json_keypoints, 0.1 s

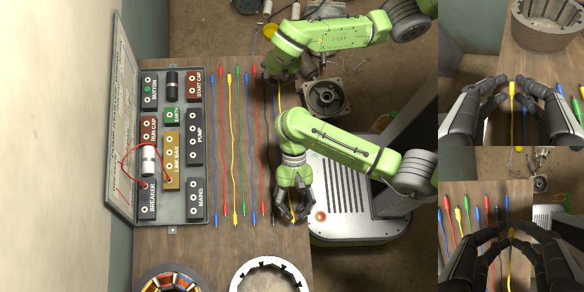R 356 -165 81, 0 -15 -99, -100 0 0, 12, tips 18 -14 147, 18 14 147, -18 8 147, -18 -9 147. L 337 222 40, -4 71 -71, 100 6 0, 13, tips 18 15 147, 18 -14 147, -18 -15 147, -18 15 146. Base. Camera 522 465 1274, 1 -33 -94, -100 3 -2
{"right": {"points": [356.0, -147.1, 199.4, 372.6, -164.6, 80.7, 340.1, -164.7, 80.6], "thumb": [18.4, -14.4, 146.8], "index": [18.4, 14.1, 146.6], "middle": [-18.4, 8.2, 146.6], "ring": [-18.4, -9.4, 146.9]}, "left": {"points": [342.4, 137.5, 124.9, 353.9, 223.1, 39.9, 320.8, 221.2, 40.0], "thumb": [18.4, 14.7, 146.9], "index": [18.4, -14.4, 146.9], "middle": [-18.4, -14.5, 147.0], "ring": [-18.4, 14.5, 146.5]}, "base": [0.0, 0.0, 0.000]}

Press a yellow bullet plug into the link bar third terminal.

{"right": {"points": [356.3, -147.2, 199.2, 373.3, -164.7, 80.5, 340.0, -164.8, 80.4], "index": [18.4, 14.6, 147.1], "middle": [-16.9, 0.9, 143.5], "ring": [-25.9, -1.5, 143.7]}, "left": {"points": [336.9, 133.9, 110.5, 350.9, 222.0, 28.6, 318.0, 220.9, 28.4], "thumb": [18.4, 14.7, 147.1], "index": [18.4, -14.0, 146.1], "middle": [-18.4, -14.2, 146.9], "ring": [-18.4, 14.9, 146.5]}}
